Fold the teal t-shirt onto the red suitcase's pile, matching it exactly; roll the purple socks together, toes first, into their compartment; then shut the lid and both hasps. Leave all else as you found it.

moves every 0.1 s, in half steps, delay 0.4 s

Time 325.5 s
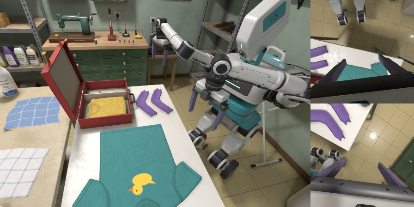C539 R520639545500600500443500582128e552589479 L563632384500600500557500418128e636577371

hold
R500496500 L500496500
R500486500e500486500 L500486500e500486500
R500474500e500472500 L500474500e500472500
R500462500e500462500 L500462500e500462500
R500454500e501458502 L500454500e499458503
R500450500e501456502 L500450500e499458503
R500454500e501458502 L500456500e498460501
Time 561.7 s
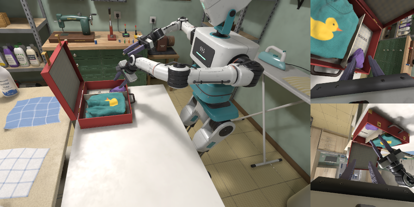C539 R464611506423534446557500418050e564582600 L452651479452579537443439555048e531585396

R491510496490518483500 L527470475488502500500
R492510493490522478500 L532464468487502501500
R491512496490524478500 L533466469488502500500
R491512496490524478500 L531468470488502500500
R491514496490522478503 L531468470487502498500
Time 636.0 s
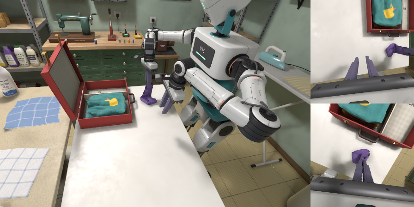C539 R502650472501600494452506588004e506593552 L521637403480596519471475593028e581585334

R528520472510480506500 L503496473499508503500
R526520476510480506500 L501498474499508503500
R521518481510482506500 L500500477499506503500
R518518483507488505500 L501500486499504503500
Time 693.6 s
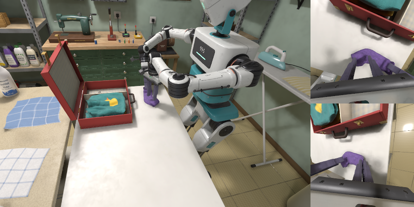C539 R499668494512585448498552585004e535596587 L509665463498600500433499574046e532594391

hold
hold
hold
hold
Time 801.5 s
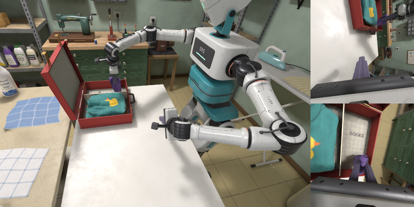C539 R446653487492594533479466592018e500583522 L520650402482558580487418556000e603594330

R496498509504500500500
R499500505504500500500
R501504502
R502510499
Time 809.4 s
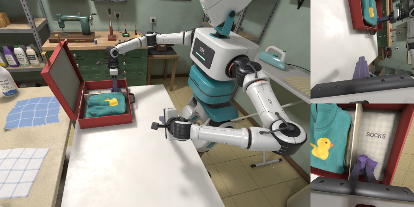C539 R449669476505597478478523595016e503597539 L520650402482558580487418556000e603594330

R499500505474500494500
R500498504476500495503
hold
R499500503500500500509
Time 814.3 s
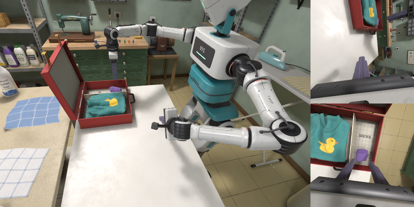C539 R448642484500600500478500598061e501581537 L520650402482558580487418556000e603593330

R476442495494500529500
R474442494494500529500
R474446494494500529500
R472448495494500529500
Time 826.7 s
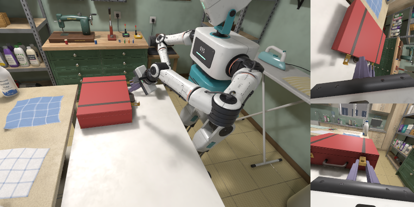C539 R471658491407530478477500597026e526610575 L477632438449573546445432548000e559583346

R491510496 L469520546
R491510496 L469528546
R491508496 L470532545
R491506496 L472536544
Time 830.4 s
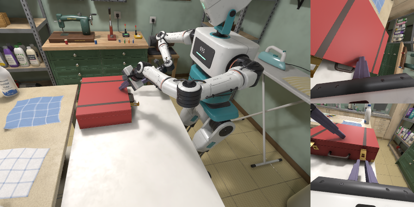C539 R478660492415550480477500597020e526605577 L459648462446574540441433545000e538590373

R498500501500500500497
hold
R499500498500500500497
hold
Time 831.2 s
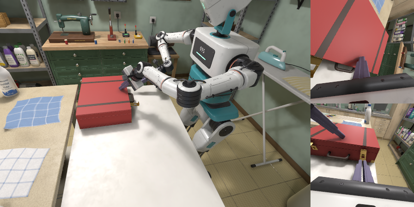C539 R477660492415549480477500597006e525605576 L459648462446574540441433545000e538590373

R489510497
R492512498
R492512498
R490512499
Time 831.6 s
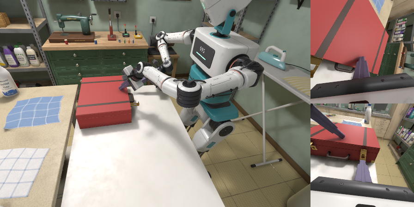C539 R476661492415550480477500597000e525605576 L459648462446574540441433545000e538590373

R489510497
R489510497
R489510497
R490508499
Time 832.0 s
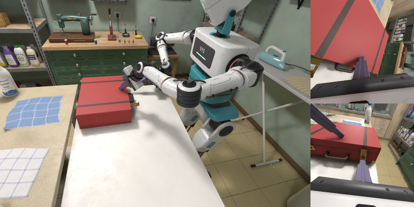C539 R474663491415549480477500597000e525606575 L459648462446574540441433545000e538590373

R489506497
R489506497
R490504499
R491504501
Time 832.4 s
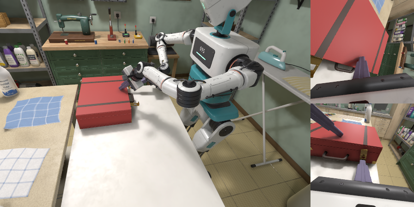C539 R472665490415549480477500597000e524607575 L459648462446574540441433545000e538590373

R493504500
R492504498
R492502498
hold
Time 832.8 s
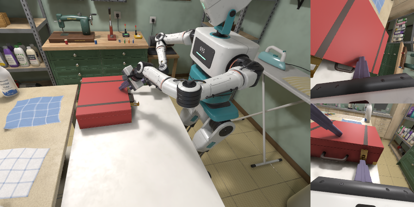C539 R470666490415549480477500597000e524607574 L459648462446574540441433545000e538590373

hold
R493500500
R490500499e493492495
Re493492495
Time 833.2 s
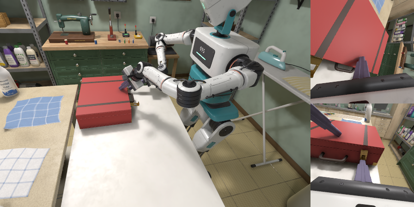C539 R468667490415550480477500597000e523607573 L459648462446574540441433545000e538590373

R495500499
hold
hold
hold
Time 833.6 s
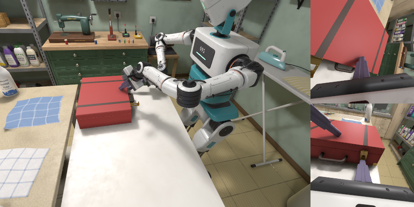C539 R468667489416550480477500597000e523607573 L459648462446574540441433545000e538590373

R492500498
R489500497
hold
hold
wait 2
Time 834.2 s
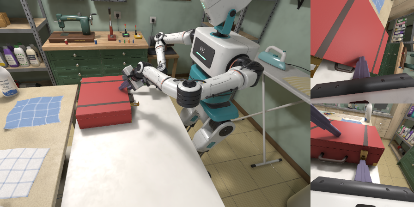C539 R467667489416550480477500597000e522606573 L459648462446574540441433545000e538590373

hold
R507498500
R519496501
R531496501
R531494501
R529492497
R525492495
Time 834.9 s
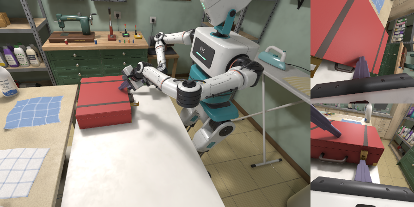C539 R468666489415549480477500597000e523606573 L459648462446574540441433545000e538590373

R524490489
R523488484
R524486477
R524486470
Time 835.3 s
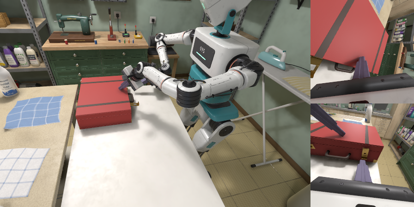C539 R475665489415549480477500597000e524607574 L459648462446574540441433545000e538590373

R525484463e473516458
R526482457e470516448
R525480451
R525478447
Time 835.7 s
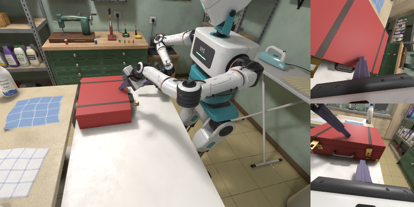C539 R480662485415549480477500597000e522610571 L459648462446574540441433545000e538590373

R525478442
R520478442e476518426
R511486464
hold
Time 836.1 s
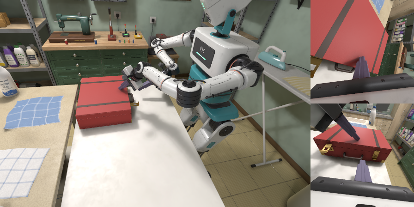C539 R486658475415549480477500597000e517614560 L459648462446574540441433545000e538590373

R500502500
hold
hold
hold
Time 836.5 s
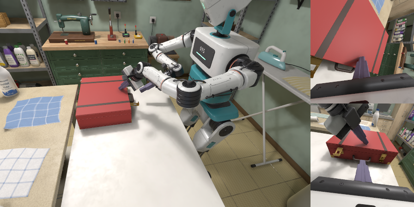C539 R490654466415549480477500597000e512618546 L459648462446574540441433545000e538590373

R504494475
R510490448
R511488438e490512425
R509490444e491508432
R505490449e496506440
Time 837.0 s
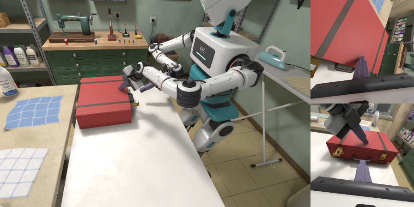C539 R489654466415549480477500597000e512618546 L459648462446574540441433545000e538590373

R503492452499500498500e499504450
R501494458
R501498462
R499500466
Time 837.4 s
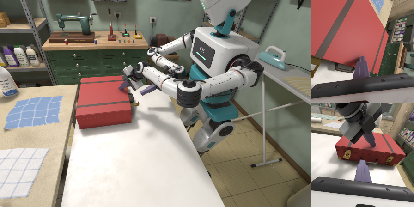C539 R492652454415549480478500597000e510621532 L459648462446574540441433545000e538590373

R494500469
R490500471
R487500473
R488500479
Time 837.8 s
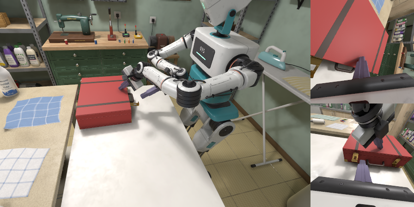C539 R492650444416550481478501598000e511622522 L459648462446574540441433545000e538590373

R489500485
R493504492
R494510497
R496516500e498498501
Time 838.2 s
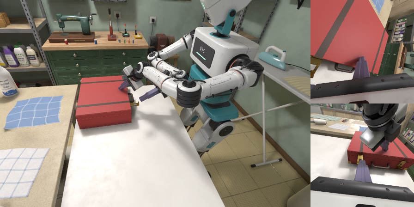C539 R490650438416550481478500598000e511622517 L459648462446574540441433545000e538590373

R497520499
R497518499
R497518499
R497518499
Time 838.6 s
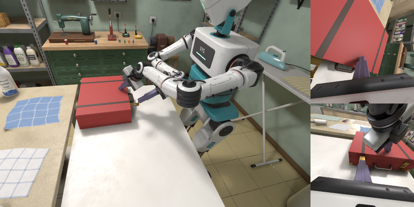C539 R489651436416550480478501597000e511622516 L459648462446574540441433545000e538590373

R497520499
R497520499
R496518500
R493516500
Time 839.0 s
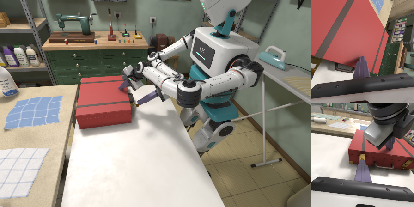C539 R488655436416550480478501597000e511623516 L459648462446574540441433545000e538590373

R492516498
R492514498
R493512500
R493512500
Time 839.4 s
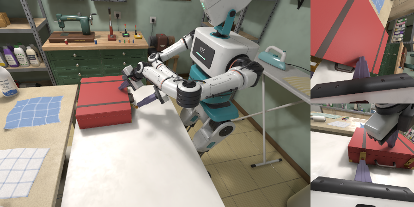C539 R488659436416550480478501597000e512625517 L459648462446574540441433545000e538590373

R493510500
R492508498
R492506498
hold
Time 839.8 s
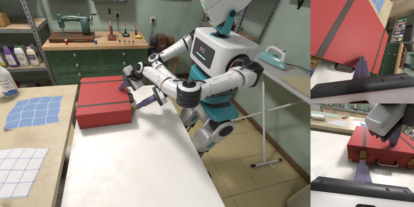C539 R486662435416550480478501597000e513625517 L459648462446574540441433545000e538590373

hold
hold
R496502500
R492506498
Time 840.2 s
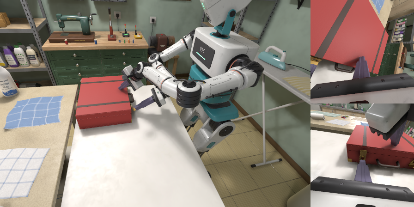C539 R484664435416550480478501597000e513626518 L459648462446574540441433545000e538590373

R492506498e496494498
R492504498
R492504498
R493504500
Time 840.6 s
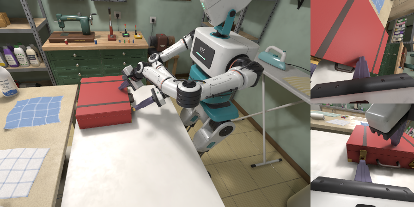C539 R484664435416550480478501597000e513626518 L459648462446574540441433545000e538590373

R495504499
R493504500
R493504500
R493504500
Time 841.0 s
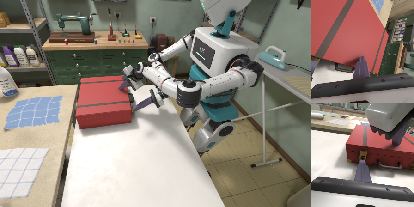C539 R482665434416550480478501597000e512625518 L459648462446574540441433545000e538590373

R493504500
R492504498
R490504499
R490504499
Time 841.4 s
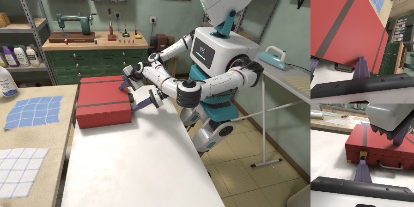C539 R481666434416550480477501597000e512625518 L459648462446574540441433545000e538590373

hold
R490504499
hold
hold
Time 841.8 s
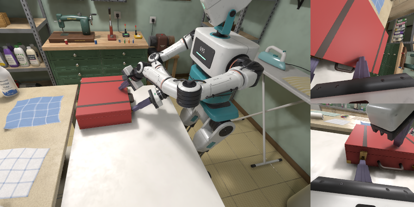C539 R480666434416550480477501597000e512625518 L459648462446574540441433545000e538590373

R499502503 L507500500
R507500505 L509490499
R517498509 L510480497
R523494508 L509472495
R521492509 L508474491
R519492510500500500508e500496500 L510478490500500500509
R520492511 L513476486500496500500
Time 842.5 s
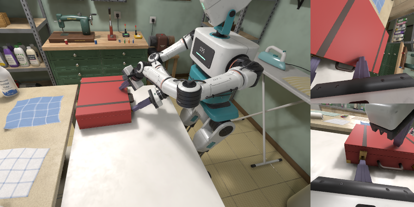C539 R480666434416550480478501597000e513625518 L460647462447574540441433545000e538589373

R520490514501502497512 L516474479499494498516
R519490517 L520472470499494498500
R518488520502502496506 L523472459499492498512
R517486522502502496500 L526472453499492498500
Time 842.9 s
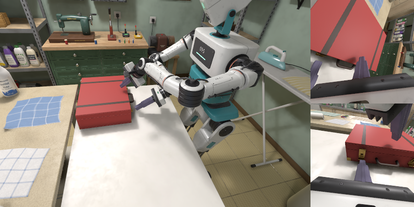C539 R485665436416550480477501597000e513626519 L462642460447574540441433545000e539586370

R517486525501502497506 L528472449499494498508e528478461
R518486527501502497500 L530474448499494498500e533474458
R518484527500504496506e497496511 L531476445499492498508
R515482526 L531480445498492497500
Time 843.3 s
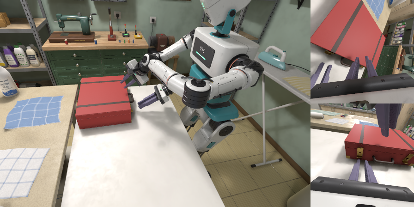C539 R489663440417552481478500598018e513626520 L466636453445575537438434542024e542583364

R512482525502502496516 L532482447498494497514
R512486525502502492500 L532488452499492498500
R512484525501502490517 L532488452499492498515
R514486524503502489500e492488509 L532488452499492498500
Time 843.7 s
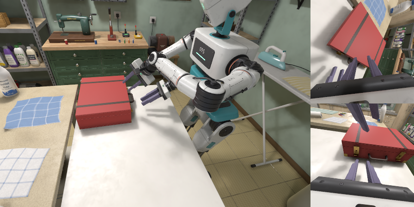C539 R493659446418554483480501598030e512626523 L473630442444576533435435539040e550578355

R513486523502504487516e475456501 L535490452499490498515
R511484524502504487500e468438500 L535492452499490498500
R511482528503504489516e472444507 L537490451499492498514
R511482528502502487500e481454511 L538492450498492497500
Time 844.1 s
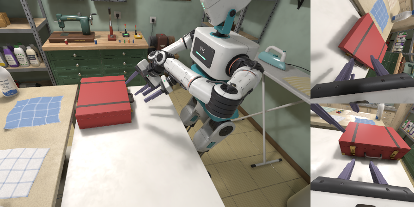C539 R496655451421559484481501598064e512624527 L480626431443577529432436536070e558576347

R512482525502502487516e486462515 L538492450498490497515
R509482525502502487500e491468517 L538494450499490498500
R508482526502502487516e495472519 L540496449499492498514
R508482526502502487500e493466520 L543498450499492498500
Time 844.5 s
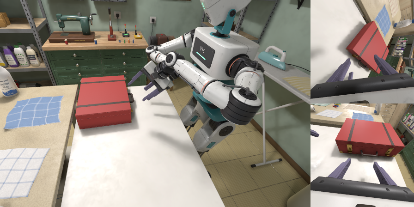C539 R499652457426566487484501599096e507614528 L488624420442577525429436531099e568576340

R508482526503504489500e489458518 L540498454499492498500
R504488516 L524500470499494498500
R500496504501500497500
hold
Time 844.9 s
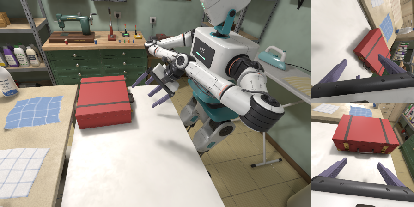C539 R501648463432573489485501599128e504606532 L497623409441578520426438527128e580576334

hold
hold
hold
R500500500 L500500500
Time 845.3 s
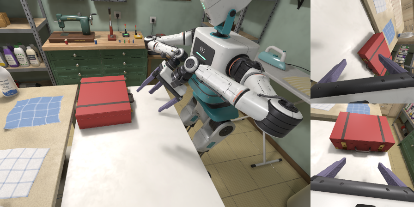C539 R502645466436576491486501599128e503601534 L503622402441579518425438524128e588576332

hold
hold
hold
hold
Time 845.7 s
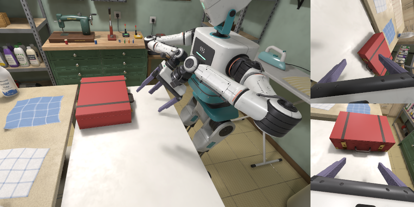C539 R502645466436576490486501599128e503601535 L502623403441579518425438524128e588576332

hold
hold
hold
hold
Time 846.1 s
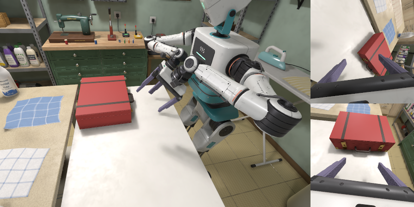C539 R502645466436576490486501599128e503601534 L502622403441579518425438524128e588576332

done
